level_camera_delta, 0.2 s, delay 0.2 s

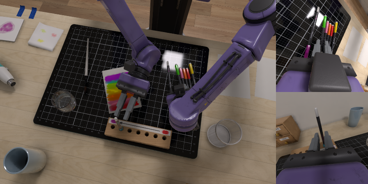R -62 609 148, -37 17 -91, -93 0 37, 19. L 148 703 265, 16 75 64, 94 -31 13, 15. Base. Camera 1499, -2 94 34, 100 2 0

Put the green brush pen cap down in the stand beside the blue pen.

R456488570516501494505 L497506500500500500500 B500500500
